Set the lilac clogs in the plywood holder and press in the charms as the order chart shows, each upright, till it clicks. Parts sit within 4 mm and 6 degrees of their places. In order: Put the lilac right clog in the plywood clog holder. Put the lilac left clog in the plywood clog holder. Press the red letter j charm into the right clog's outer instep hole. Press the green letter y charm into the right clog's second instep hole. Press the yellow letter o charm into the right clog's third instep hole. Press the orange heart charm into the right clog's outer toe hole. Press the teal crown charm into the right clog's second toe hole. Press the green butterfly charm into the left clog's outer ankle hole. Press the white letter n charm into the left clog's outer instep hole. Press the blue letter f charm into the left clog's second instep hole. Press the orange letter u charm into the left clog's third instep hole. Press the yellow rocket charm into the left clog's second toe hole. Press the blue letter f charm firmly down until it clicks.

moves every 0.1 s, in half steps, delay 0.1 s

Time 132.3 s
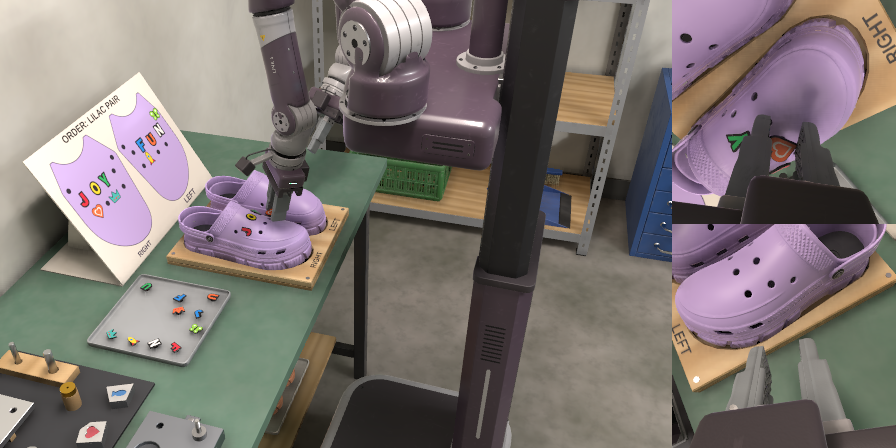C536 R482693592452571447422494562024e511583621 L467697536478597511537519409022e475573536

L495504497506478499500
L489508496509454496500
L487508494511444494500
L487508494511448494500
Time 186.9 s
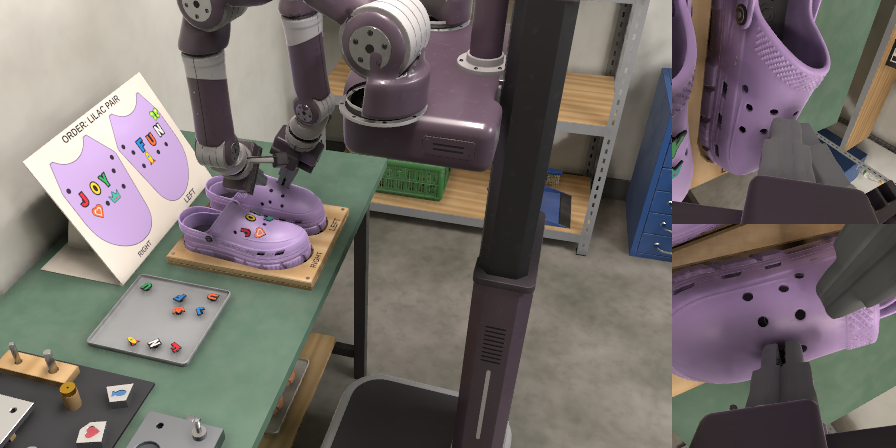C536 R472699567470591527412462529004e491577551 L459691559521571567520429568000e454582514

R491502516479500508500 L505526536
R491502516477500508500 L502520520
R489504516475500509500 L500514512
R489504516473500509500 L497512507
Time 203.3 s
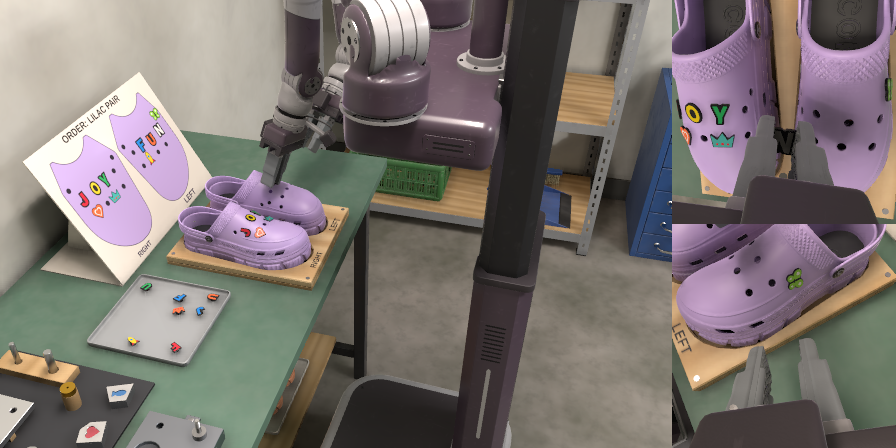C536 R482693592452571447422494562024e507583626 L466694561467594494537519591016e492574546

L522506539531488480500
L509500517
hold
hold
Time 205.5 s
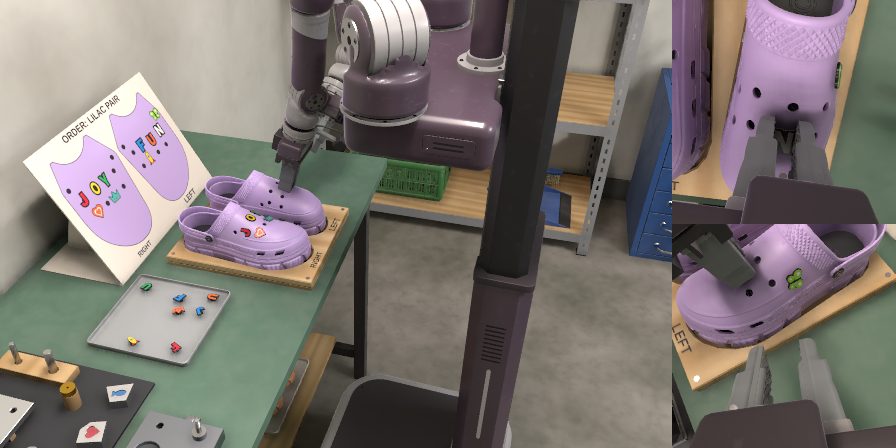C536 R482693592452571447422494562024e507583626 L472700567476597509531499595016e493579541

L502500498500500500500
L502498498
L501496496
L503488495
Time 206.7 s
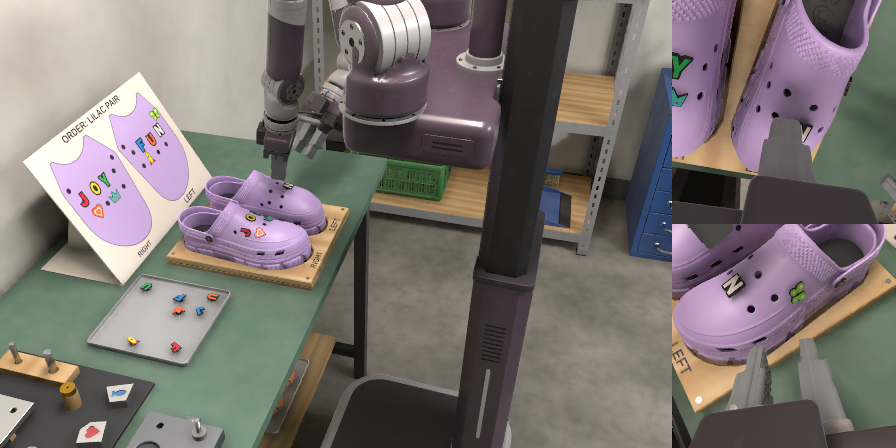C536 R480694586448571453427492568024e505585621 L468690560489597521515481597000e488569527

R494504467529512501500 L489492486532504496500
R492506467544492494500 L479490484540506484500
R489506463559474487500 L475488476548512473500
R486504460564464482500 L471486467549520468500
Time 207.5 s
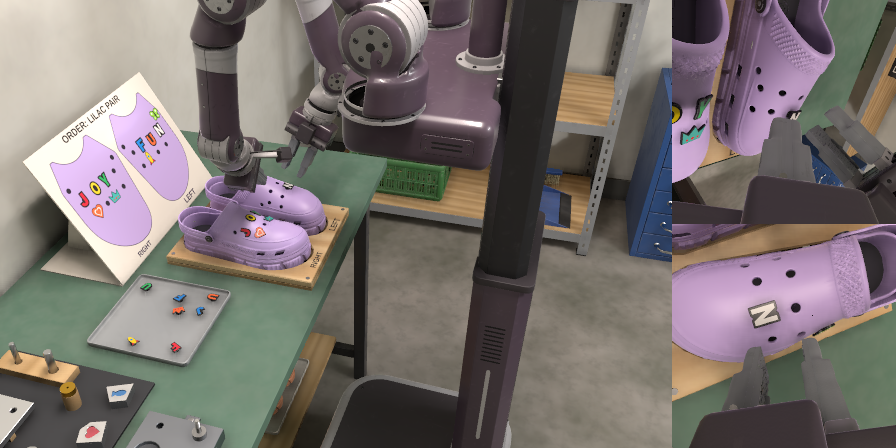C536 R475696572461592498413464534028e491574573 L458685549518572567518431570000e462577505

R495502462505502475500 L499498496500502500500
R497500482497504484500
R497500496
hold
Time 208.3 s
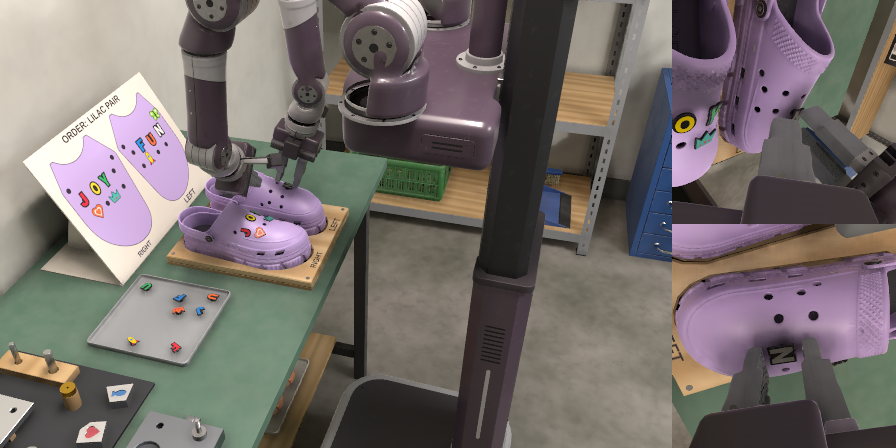C536 R474697564476597508407475528028e489572559 L457685547521571567520429568000e460578502

hold
hold
hold
R502506500502504500480
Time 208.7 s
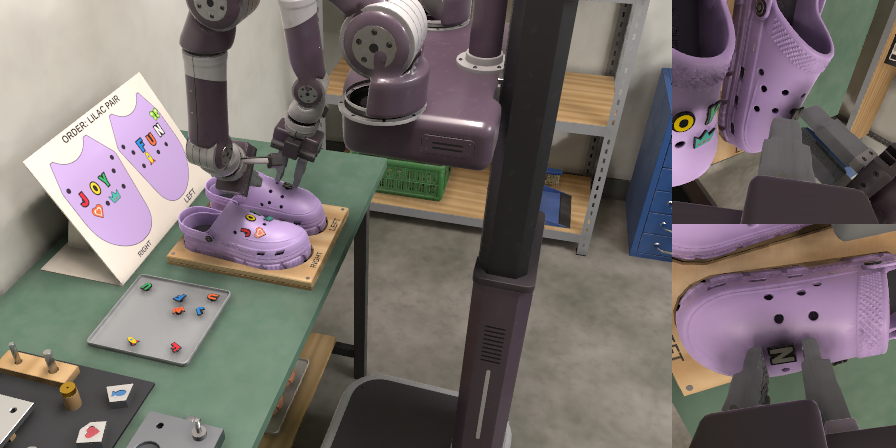C536 R474697564476597508407475528028e489572559 L457685547521571567520429568000e460578503

R502512498504506499500
R502510498
R502504500
R502504502
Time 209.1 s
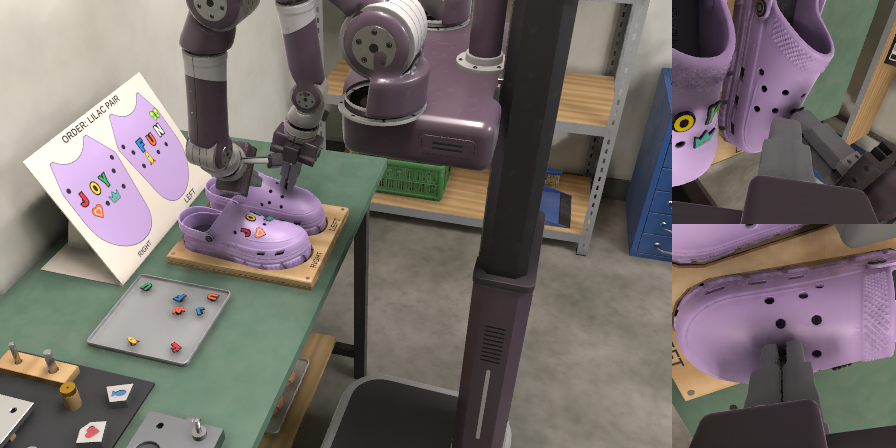C536 R473699563476597510408474530006e488574558 L457685547521571567520429568000e460578503

R502504502
R500504502
R500504500
R500502500
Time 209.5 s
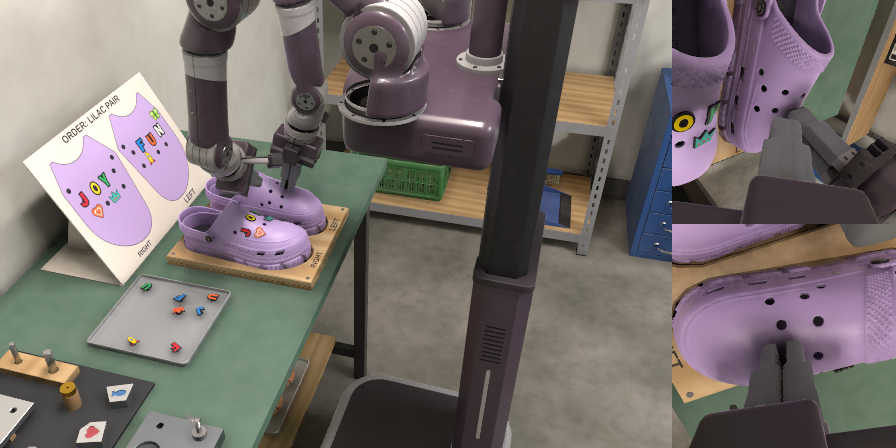C536 R473700564477597510408475530006e488575558 L457685547521571567520429568000e460578503

hold
hold
R500504500510502500500
R500504498521506502500
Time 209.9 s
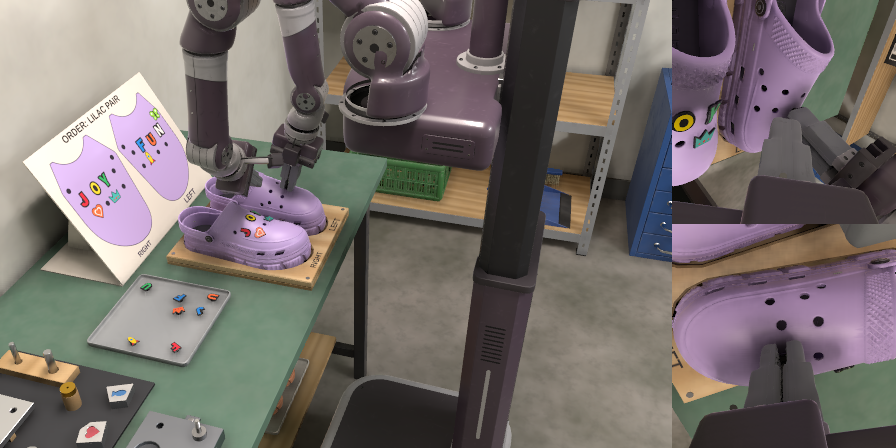C536 R473700564477597511408474530006e488575558 L457685547521571567520429568000e460578503

R500506498527506505500
R500506498527506505500
R498506500523506504500
R494504503515504503500
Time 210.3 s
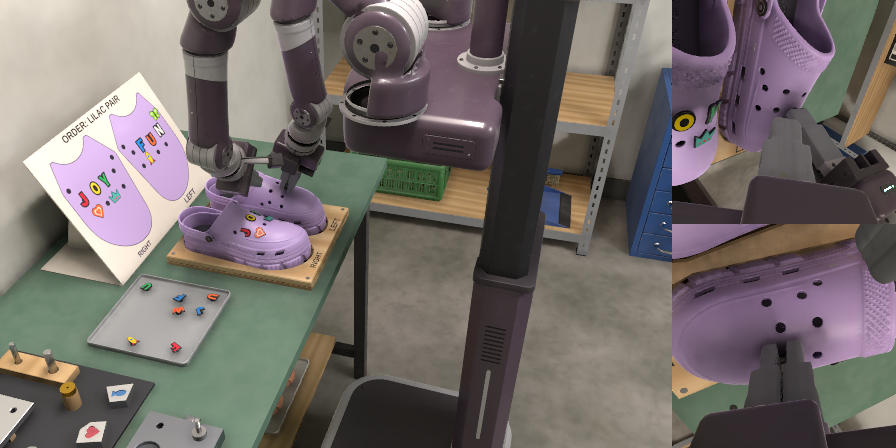C536 R473700563475591532411465528006e486578544 L457685547521571567520429568000e460578503

R491504508505502503500
R488502512495500507500
R487500517490500510500 L501500504
R489500516486500511500
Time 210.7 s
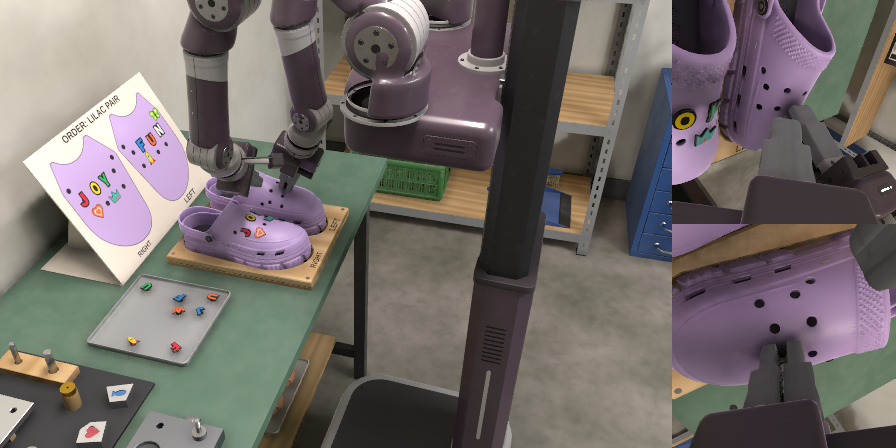C536 R473700564473590533412463529007e486579544 L457685547521571568520429568000e460578503

hold
R494504509
hold
hold
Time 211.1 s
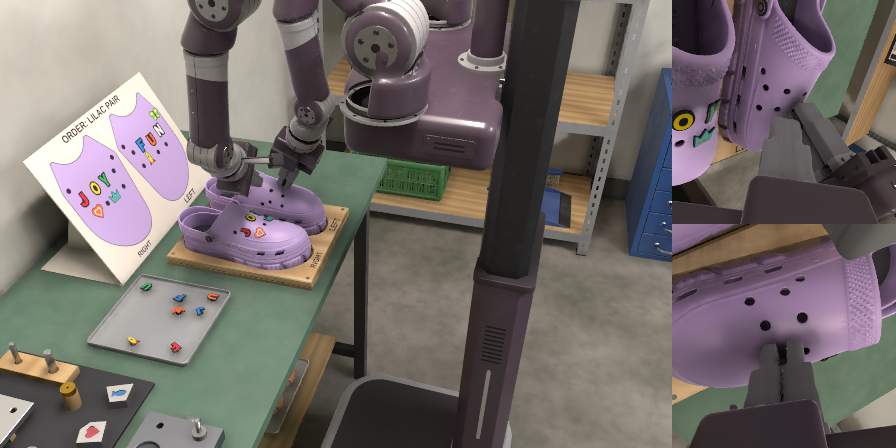C536 R472699566470591528413462531006e487578549 L457685547521571568520429568000e460578503

R495504507500498500500 L504514532
L510528563
R494504513492500501500 L513536577498500500500
R491504518483500505500 L510536575498498502500
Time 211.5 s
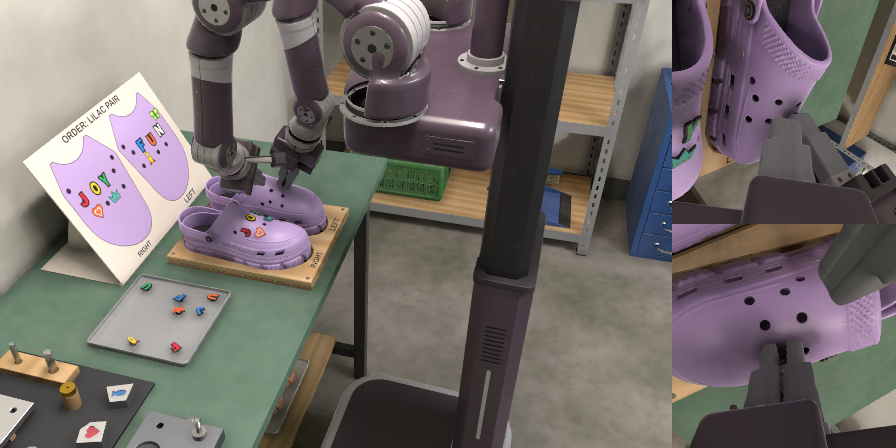C536 R472699566470592527413462531006e486578549 L458689555521571567520429568000e461581508

R492504520475500509500 L507532558
R492504520471500510500 L503526538
R492506520471500508500 L500520520
R491506518471500506500 L498516513
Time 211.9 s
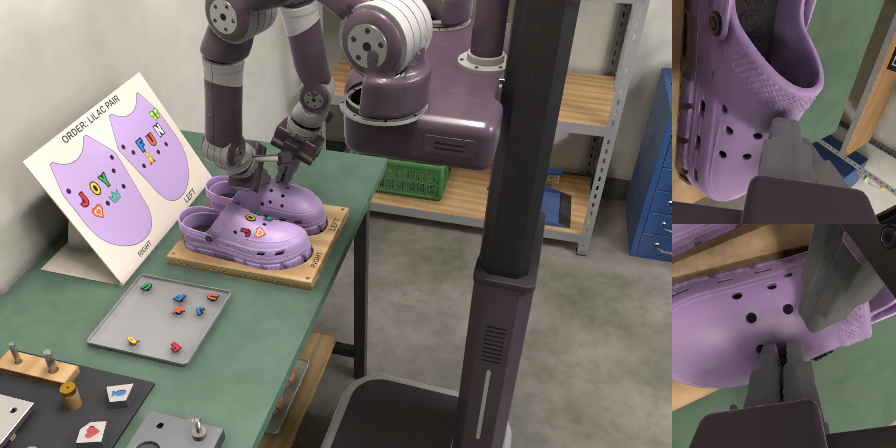C536 R471698569466593510414465537006e488576561 L460695566520571567520430568000e463588516

R491508516470498504500 L497512507
R490508514470496502500 L495512505
R490510514469496500500 L495512505
R489512516469494498500
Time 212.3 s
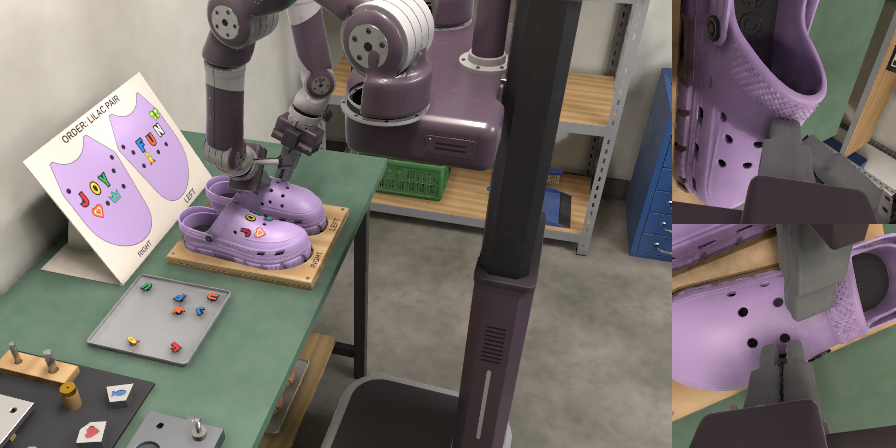C536 R470699571465593489414472543006e488576577 L459697567520571568521429567000e463590517

R491512516469492498500
R492512514473492497500
R494512509484496499500
hold
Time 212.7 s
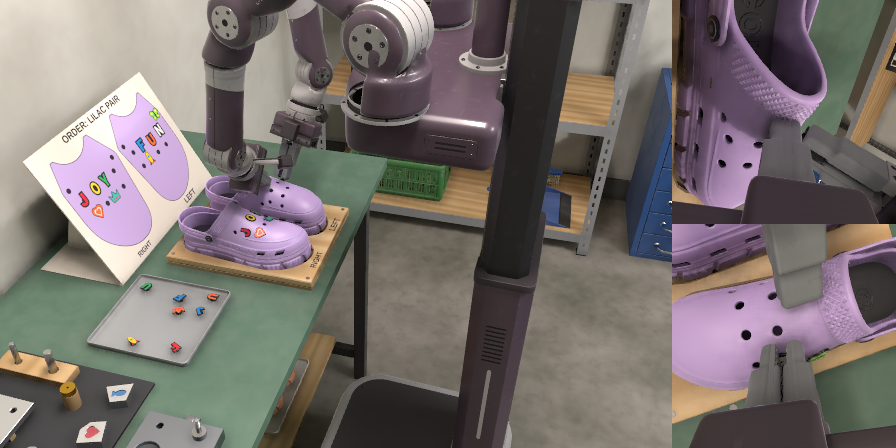C536 R470699573468589468411483542006e486579592 L459697567520570568521429567000e463591517

hold
hold
R494508501502500498500 L495512505
R492508500 L497514505
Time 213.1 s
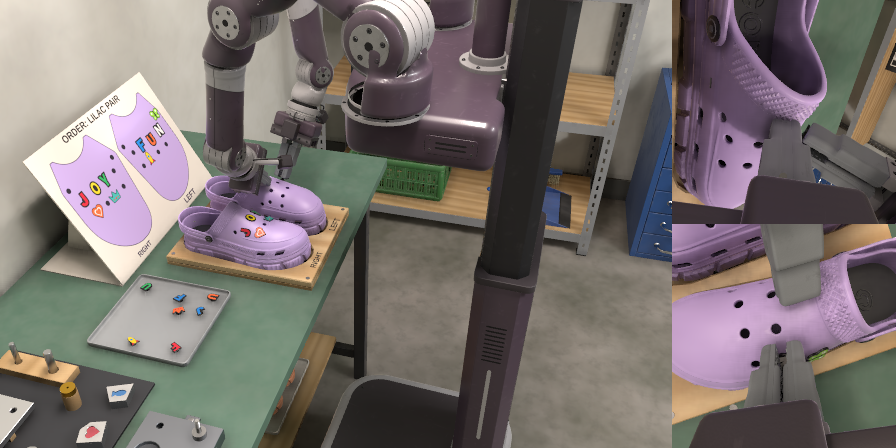C536 R470699573467588467411483543006e486580594 L459697567520570568521429567000e463591517

R490510502496498499500
R491512506490496500500
R489514508486496501500
R489516508484496501500
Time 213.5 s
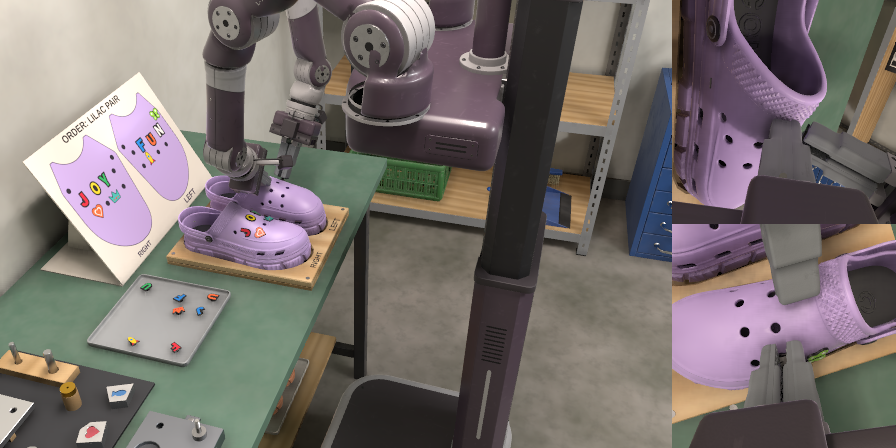C536 R469700574469587461410486541006e486581597 L459697567520570568521429567000e463591517

R491516506490496500500
hold
hold
R492510500502502500500
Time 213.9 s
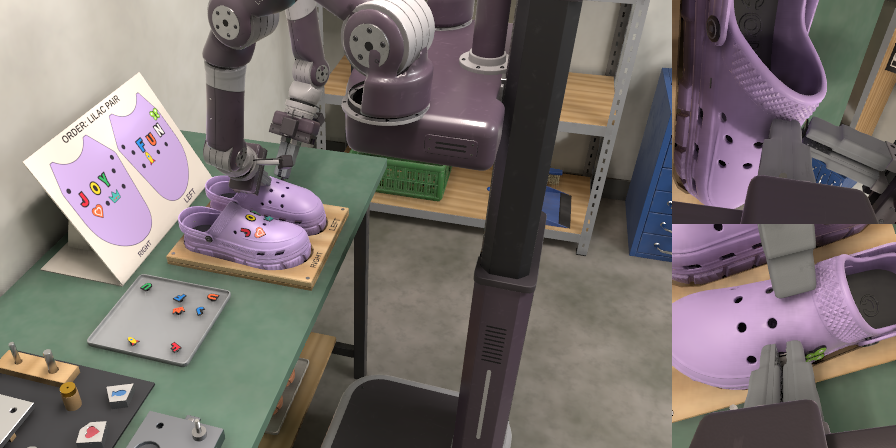C536 R469700575470584455409489540006e485583602 L459697567520570568521429567000e463591517

hold
R492510500
hold
hold
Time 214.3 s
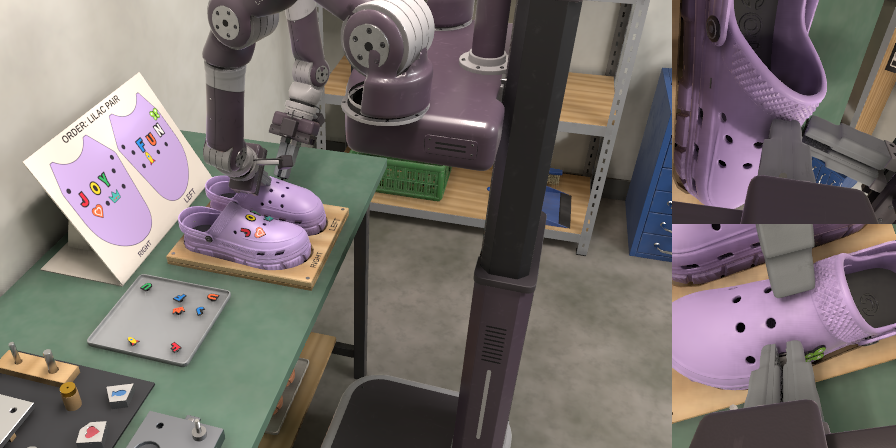C536 R469700575470584455409489540006e485583602 L459697567520570568521429567000e463591517

R490508492510506498500
R487510486519512494500
R486510482522512496500
R486512480516508499500
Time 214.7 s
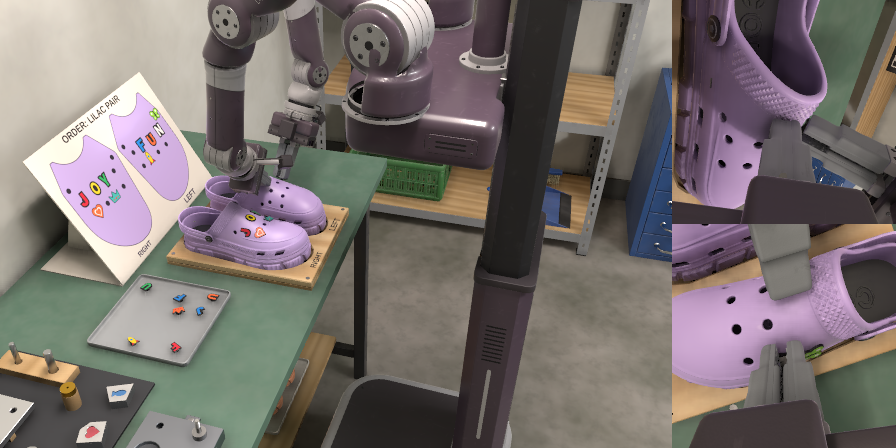C536 R469701575470589465411487544006e485581597 L459697567520571568521429568000e463591517

R487512484508504500500
hold
hold
hold
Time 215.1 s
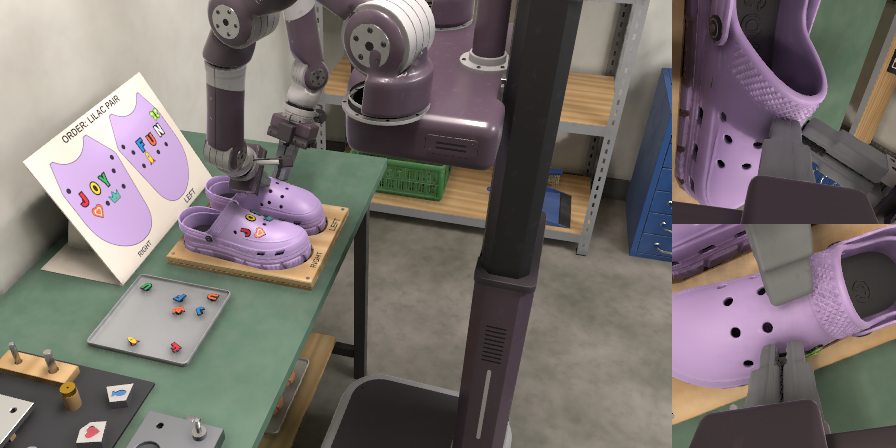C536 R468701574470591473413485546006e485579591 L459697566519571568521430568000e463590517

R487514486493492493500 L497514505
R485514487489486486500 L496516503
R487516486489486486500
R487514486492490489500
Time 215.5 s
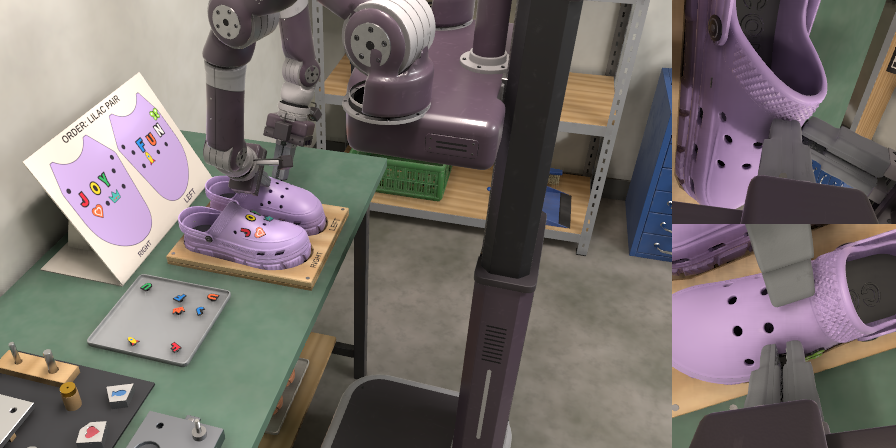C536 R468700574479592468409493541006e483579592 L459697566519571568521429568000e463591516

R489514486494492491500
R489514486495492493500
R489514486496498501500
R489514486498506511500
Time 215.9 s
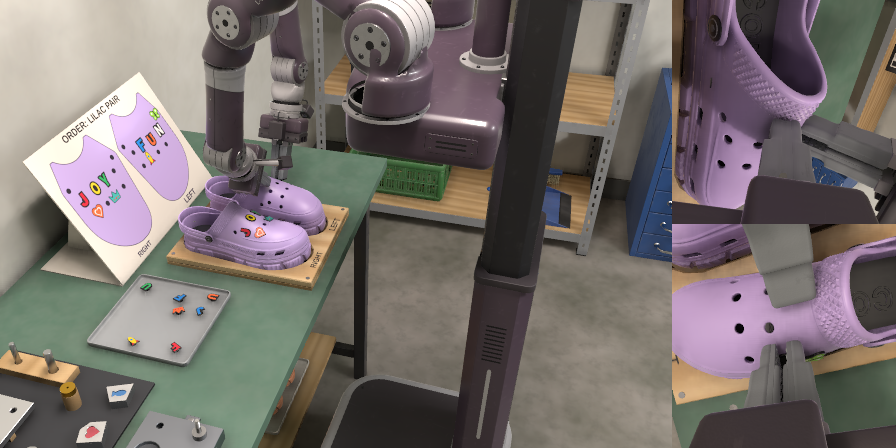C536 R468701574487593465407500536006e478578593 L459697566520570568521429567000e463591516

R489514486501510514500
R489514486501510516500
R487514486502512520500
R487516486502514522500
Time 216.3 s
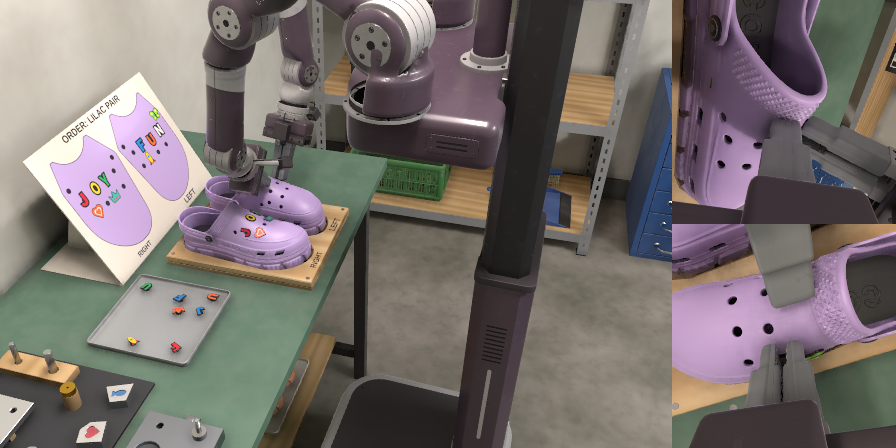C536 R468700574476592469410490542006e482579592 L459697566520570568521429567000e463591516

R485516487501510516500
R485514487499504506500
hold
hold
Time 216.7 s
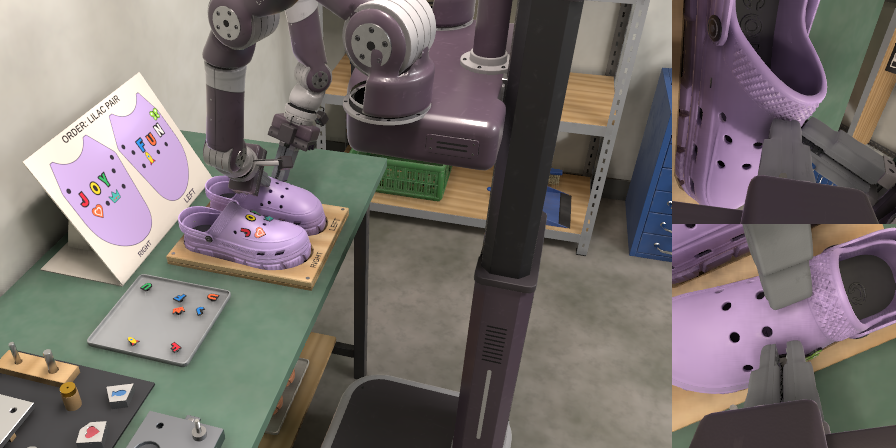C536 R468701573466590474414481547006e486580589 L459697566520570568521429567000e463591516

R488514488493494497500
R488514488492492491500
R488514488491490487500
R488514488494490489500
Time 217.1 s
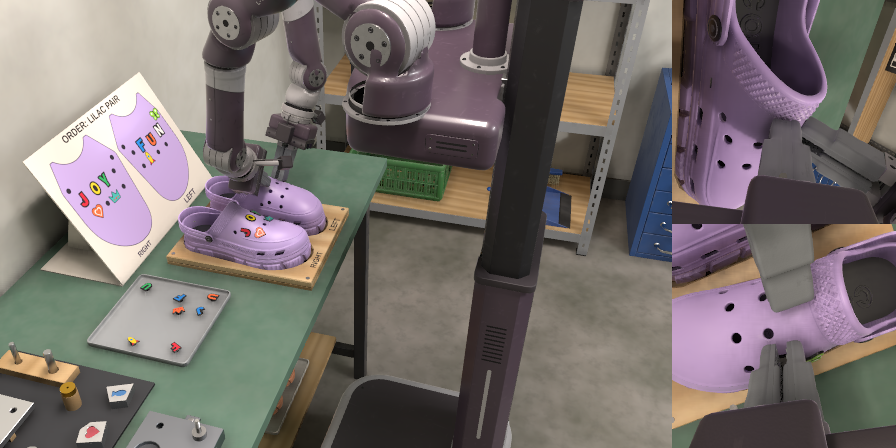C536 R468701573472591471412487545006e485580590 L459697566520570568521429567000e463591516

R488514490492490491500
R488514490492490491500
R488514490492490491500
R490514488491492494500
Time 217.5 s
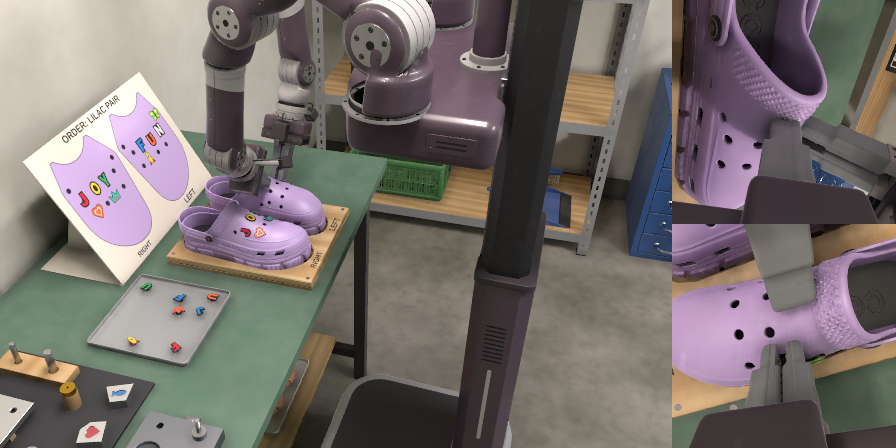C536 R468701573482592464408497538005e480579593 L459697566520570568521429567000e463591516

R490514488491500506500
R490514488491510518500
R488514490490512522500
R488514490485506519500
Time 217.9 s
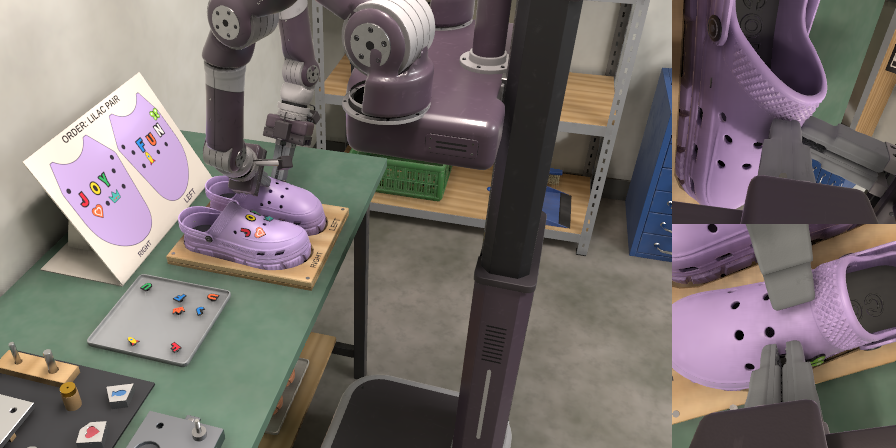C536 R468701573474588460409492542006e482581596 L459697566520570568521429567000e463591516

R488514492476498511500
R491512494470490504500
R493512495468490504500
R495512495469494510500
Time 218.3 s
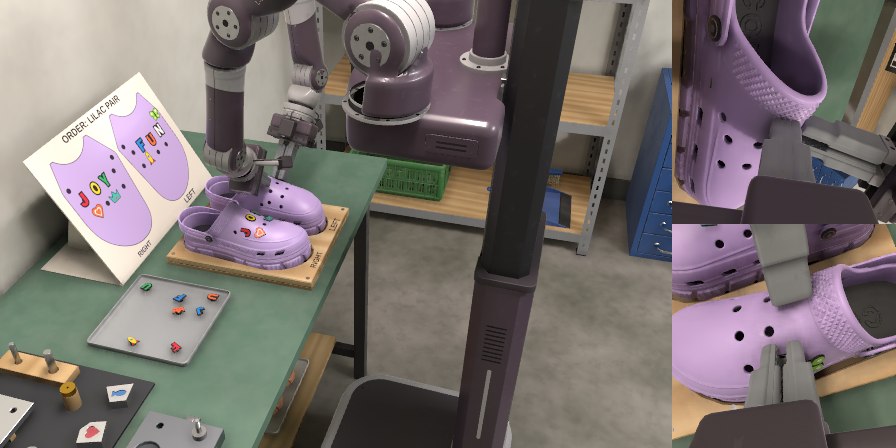C536 R468701573470578445409493540006e485586604 L459697566520570568521429567000e463591516

R495512495479498508500
hold
hold
hold
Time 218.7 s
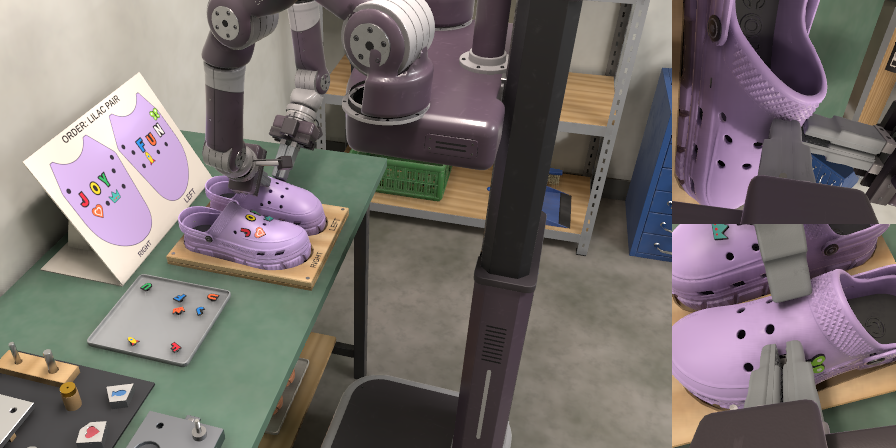C536 R468701574467569435408494540006e487593611 L459697566520570568521429567000e463591516

hold
R498502498 L497502494
R503492507 L497492486
R510478519500506498500 L490484469497498507500
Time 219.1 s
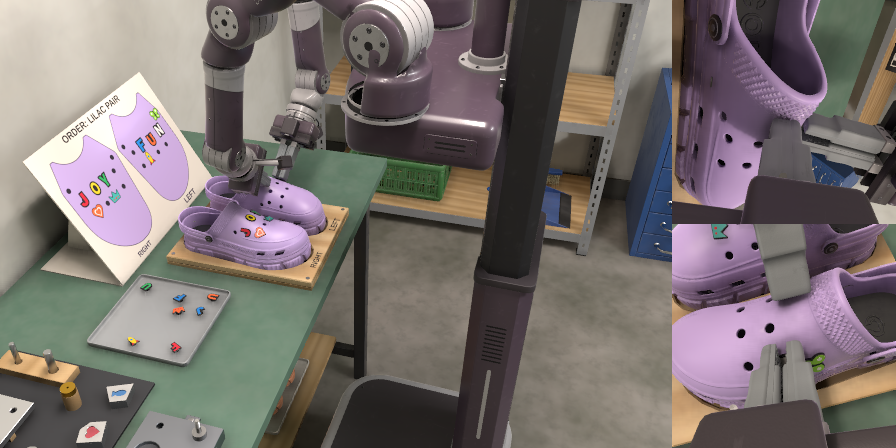C536 R468701574467569435408494540006e487593612 L459696566520571568521429568000e463590516

R520464529500512498518 L481478455499498516535
R535456534502516500500 L475468444495506540500
R544456537502516500500 L466460439491518561500
R547472544502520500500 L459470433483528570500
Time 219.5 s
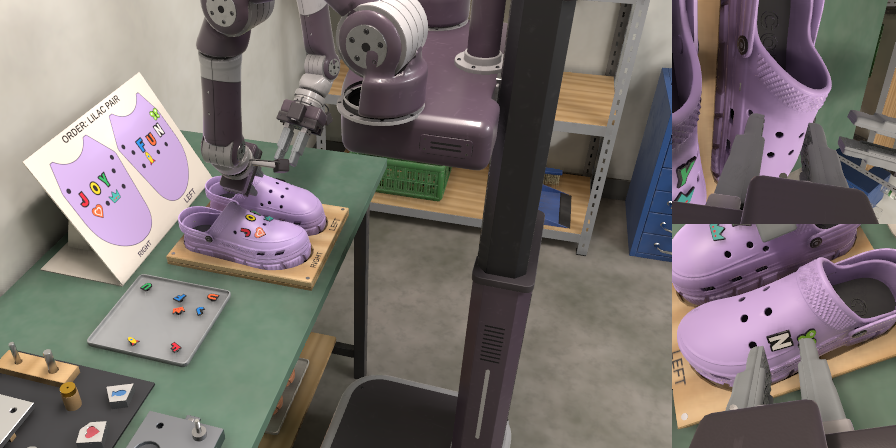C536 R472693581462570439412494548024e492586617 L454691556507575566535436569035e464583511

R546494550502522500500 L454486427473534572500
R539508544502520498500 L454498427464540566500
R529510533502516498500 L454500427457544561500
R516506517502510500500 L454504427450548556500
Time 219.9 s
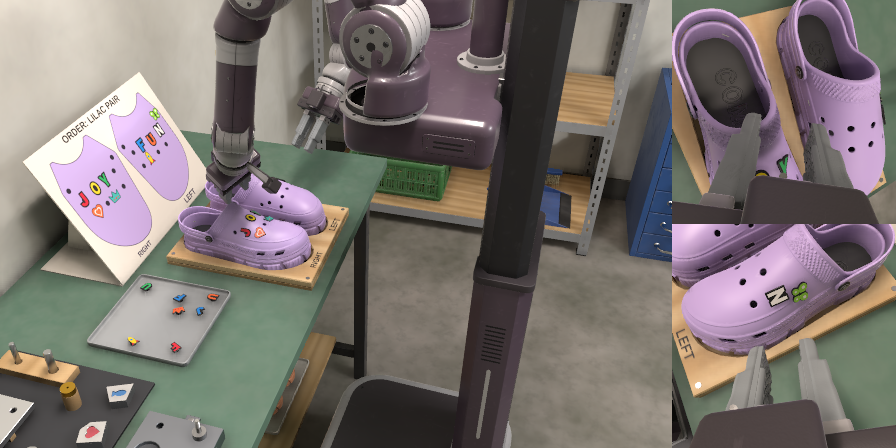C536 R481692590454570446420495560024e503583626 L445688542483585550575478563035e473574503

L458508429446548549500e510492500
L466514437450544536500e497498507
R502500498 L472518448456538525500e495508507
L473522452458532516500
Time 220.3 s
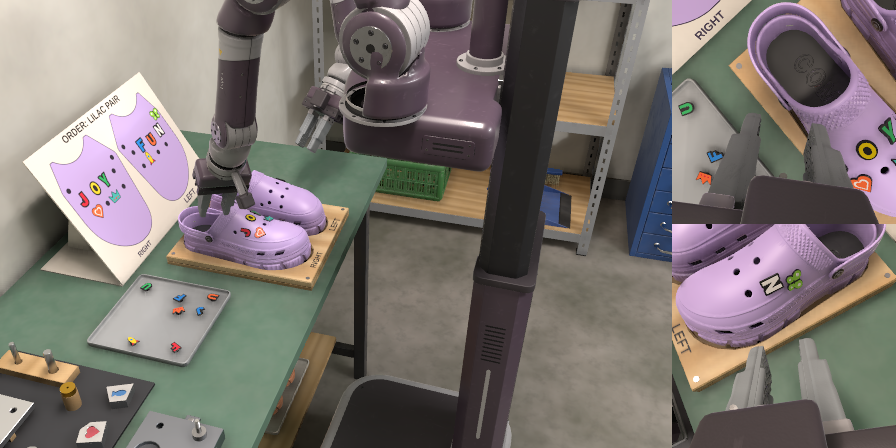C536 R482692592453571448422494562024e506583628 L437690528468591528591521535035e475572503

L468538447464516493500e460526505
L464556438470498469500e406532510
L461574432478486461500
L461578434485480466500
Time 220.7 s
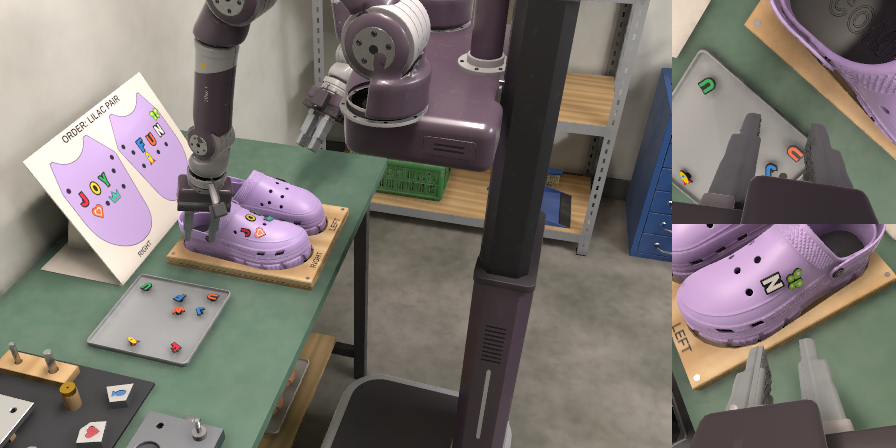C536 R482693592453571448422494562024e506583628 L430700518480598508596518522035e465577504

L466570439491480473500
L473558446492482481500
L480544457496486489500
L483532466497490494500
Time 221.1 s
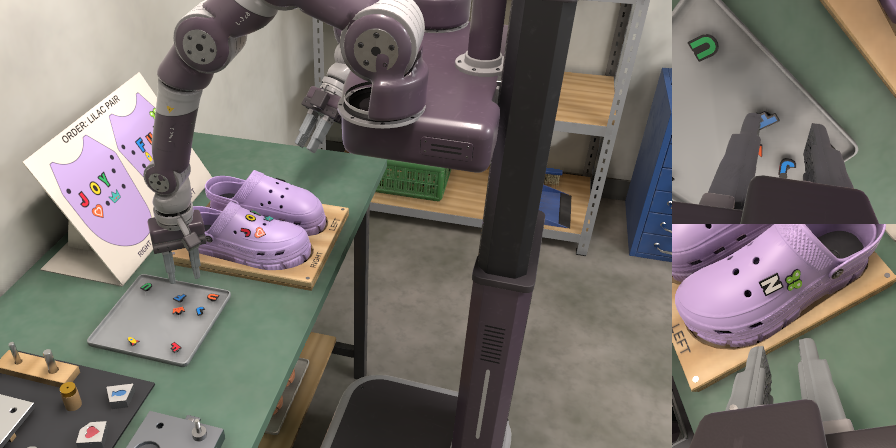C536 R482693592453571448422494562024e506583628 L423715505499600501594501535035e453595498

L488518480498494498500e482520489
L494506491
hold
hold
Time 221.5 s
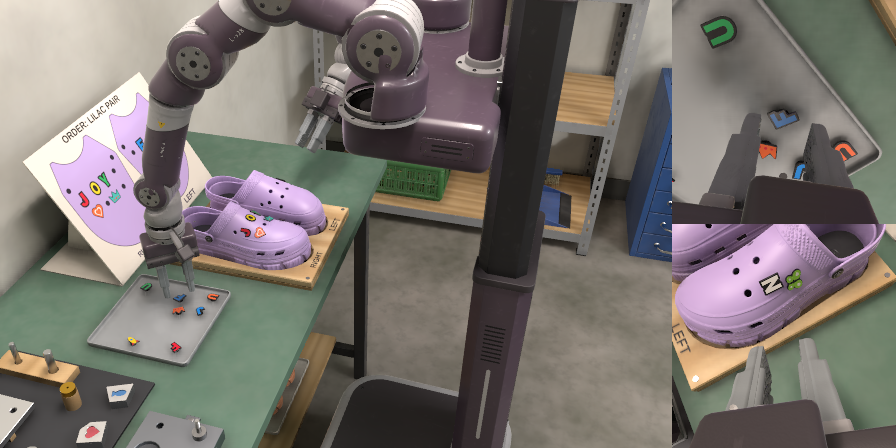C536 R482693592453571448422494562024e506583628 L421717503500600500593500537035e451598497

L502512500
L500524502500498500500
L500526502
L498518500
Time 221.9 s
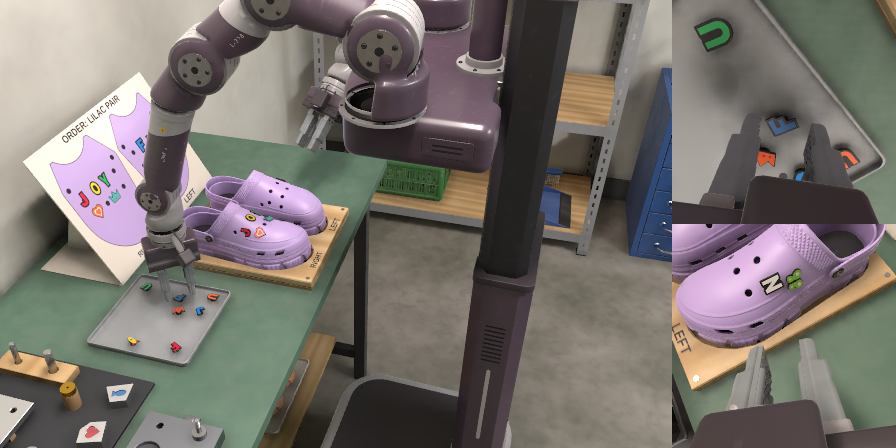C536 R482693592453571448422494562024e506583628 L421720503500600500592500538035e451600497

L502512498
L502508498
hold
hold
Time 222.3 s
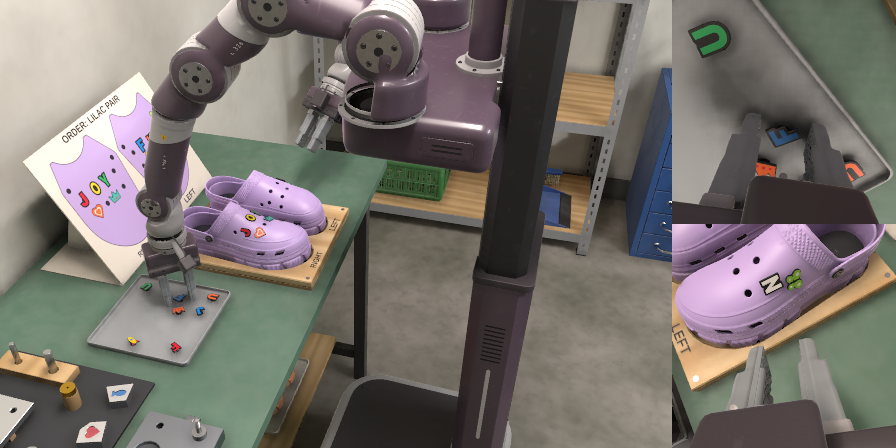C536 R482693592453571448422494562024e506583628 L421723503500600500592500538035e451604497

L502500500
hold
L502498500500500500465
hold
hold
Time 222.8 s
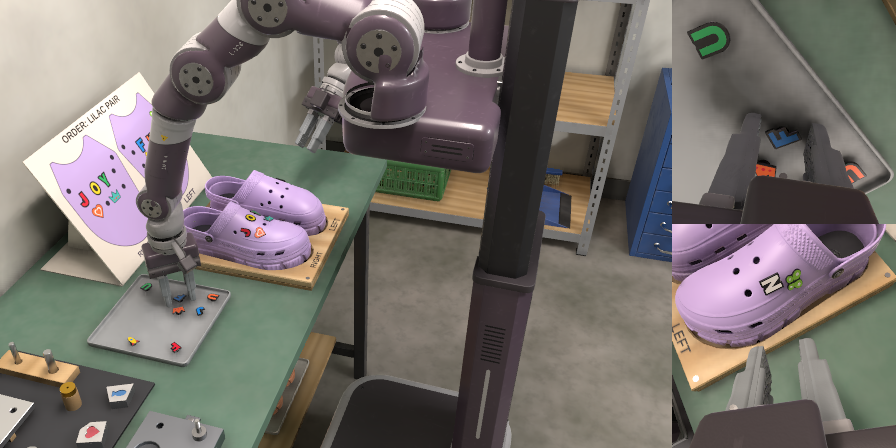C536 R482693592453571448422494562024e506583628 L421723503500600500592500538028e451604497

hold
L502496502
L510480510500506498500
L521458523497514496500
L531436535491522498500
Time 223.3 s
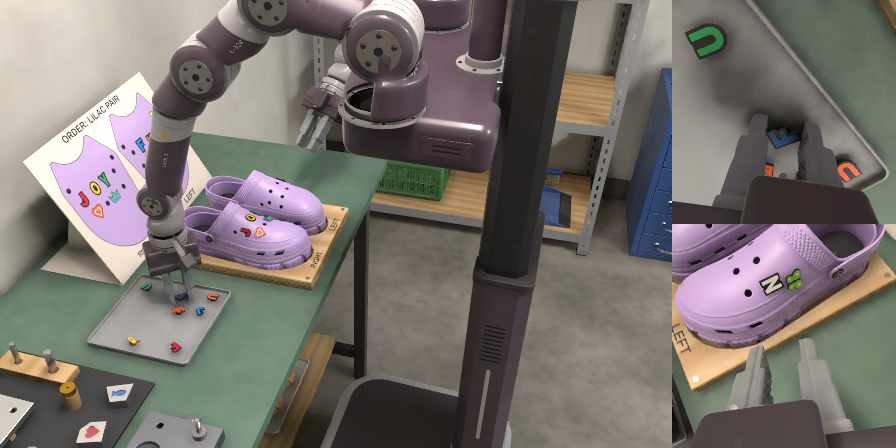C536 R482693592453571448422494562024e506583628 L422720505501600499594500535026e451599499

L538422542489528498500
L541414547487532498500
L544410549487534498500
L547414552490536500500
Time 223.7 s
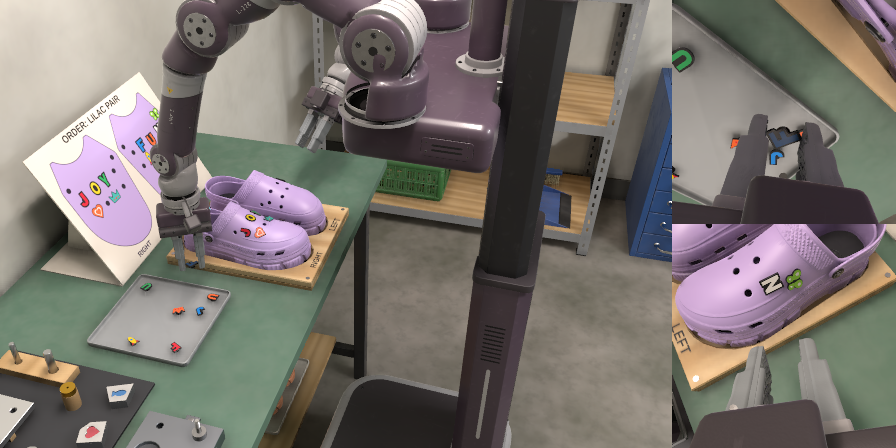C536 R482693592453571447422494562024e506583628 L429707513500600492598501519026e455587507

L554422557490540500500
L559440566490544500500
L565458573492548501500
L572478578496550503500
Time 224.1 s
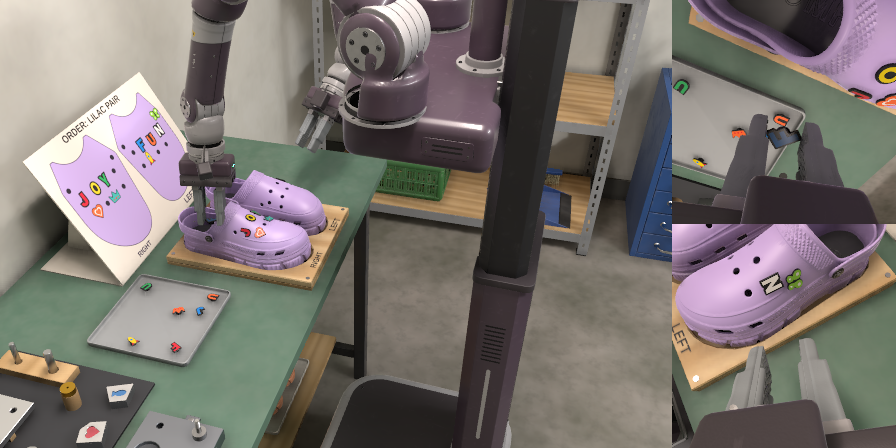C536 R482693592453571447422494562024e506583628 L439691525495599485599503490026e466572518

L574494580499550504500
L575504584503550506500
L575510584505550505500
L575514584509548506500
